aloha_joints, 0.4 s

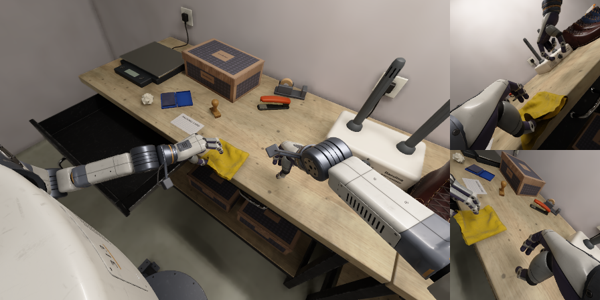R joints 99 47 -108 107 78 -41 37, 560 -110 995, -8 12 -99, 85 53 0, 33, tips 15 23 124, 24 71 125, 6 71 125, -10 40 66, -21 39 60. L joints 2 36 -30 129 -2 -38 34, 500 101 946, 58 -27 -77, -69 33 -64, 48, tips 15 -16 124, 24 -78 125, 7 -78 126, -10 -40 66, -22 -39 60. Torso joints 724. Base. Camera 166 -186 1510, 52 37 -77, 61 -79 3
[0.040, 0.630, -0.525, 2.259, -0.026, -0.656, 0.599, 0.50, 0.015, -0.016, 0.124, 0.024, -0.078, 0.125, 0.007, -0.078, 0.126, -0.010, -0.040, 0.066, -0.022, -0.039, 0.060, 1.720, 0.814, -1.882, 1.862, 1.359, -0.724, 0.649, 0.34, 0.015, 0.023, 0.124, 0.024, 0.071, 0.125, 0.006, 0.071, 0.125, -0.010, 0.040, 0.066, -0.021, 0.039, 0.060, 0.724, 0.000, 0.000, 0.000]

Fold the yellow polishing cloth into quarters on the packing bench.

[0.013, 0.641, -0.513, 2.291, -0.033, -0.664, 0.603, 0.50, 0.014, -0.016, 0.124, 0.024, -0.078, 0.125, 0.007, -0.078, 0.126, -0.010, -0.040, 0.066, -0.021, -0.039, 0.060, 1.720, 0.814, -1.882, 1.861, 1.359, -0.724, 0.648, 0.34, 0.015, 0.023, 0.124, 0.024, 0.071, 0.125, 0.006, 0.071, 0.125, -0.010, 0.040, 0.066, -0.021, 0.039, 0.060, 0.724, 0.000, 0.000, 0.000]
